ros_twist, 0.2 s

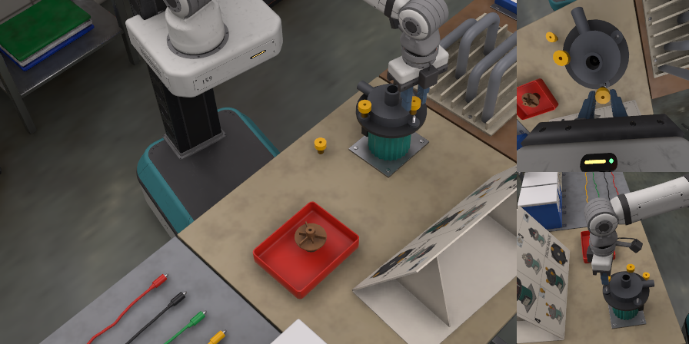R 706 182 199, 0 -1 -100, 7 100 -1, 26. Camera 1514 -575 1368, -56 27 -78, 53 84 -9

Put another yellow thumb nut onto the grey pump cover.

twist: {linear: {x: 0.003, y: 0.017, z: -0.040}, angular: {x: 0.03, y: 0.01, z: 0.27}}
gripper: {position: 0.016}
